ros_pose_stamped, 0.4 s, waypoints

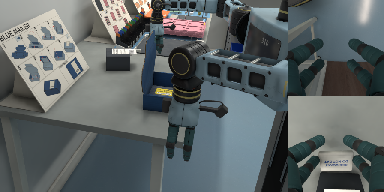R 329 -586 77, 0 0 -100, -4 100 0, 25, tips 19 -23 129, 19 18 129, -19 35 131, -19 -35 131. L 403 258 142, 0 -1 -100, 34 94 -1, 36, tips 19 26 131, 19 -26 131, -19 -27 131, -19 26 131. Base. Camera 578 838 592, -13 -87 -47, -99 12 4
right_pose: {position: {x: 0.3294, y: -0.5858, z: 0.0770}, orientation: {x: -0.020, y: 1.000, z: -0.001, w: 0.001}}
right_gripper: {position: 0.0248}
right_thumb: {thumb_x: 0.0185, thumb_y: -0.0230, thumb_z: 0.1293}
right_index: {index_x: 0.0186, index_y: 0.0180, index_z: 0.1291}
right_middle: {middle_x: -0.0186, middle_y: 0.0347, middle_z: 0.1308}
right_ring: {ring_x: -0.0186, ring_y: -0.0347, ring_z: 0.1309}
left_pose: {position: {x: 0.4027, y: 0.2577, z: 0.1417}, orientation: {x: -0.173, y: -0.985, z: 0.004, w: 0.001}}
left_gripper: {position: 0.0357}
left_thumb: {thumb_x: 0.0189, thumb_y: 0.0257, thumb_z: 0.1310}
left_index: {index_x: 0.0186, index_y: -0.0262, index_z: 0.1310}
left_middle: {middle_x: -0.0186, middle_y: -0.0265, middle_z: 0.1314}
left_ring: {ring_x: -0.0186, ring_y: 0.0259, ring_z: 0.1313}
base: {forward: 0.0000, left: 0.0000, turn_left: 0.000}

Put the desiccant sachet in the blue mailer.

right_pose: {position: {x: 0.2690, y: -0.4458, z: 0.1112}, orientation: {x: 0.101, y: 0.995, z: 0.004, w: -0.005}}
right_gripper: {position: 0.0243}
right_thumb: {thumb_x: 0.0185, thumb_y: -0.0228, thumb_z: 0.1292}
right_index: {index_x: 0.0186, index_y: 0.0177, index_z: 0.1290}
right_middle: {middle_x: -0.0186, middle_y: 0.0247, middle_z: 0.1294}
right_ring: {ring_x: -0.0186, ring_y: -0.0246, ring_z: 0.1295}
left_pose: {position: {x: 0.4024, y: 0.2577, z: 0.1419}, orientation: {x: -0.173, y: -0.985, z: 0.004, w: 0.001}}
left_gripper: {position: 0.0365}
left_thumb: {thumb_x: 0.0189, thumb_y: 0.0250, thumb_z: 0.1305}
left_index: {index_x: 0.0186, index_y: -0.0261, index_z: 0.1310}
left_middle: {middle_x: -0.0186, middle_y: -0.0270, middle_z: 0.1313}
base: {forward: -0.0001, left: 0.0001, turn_left: 0.000}
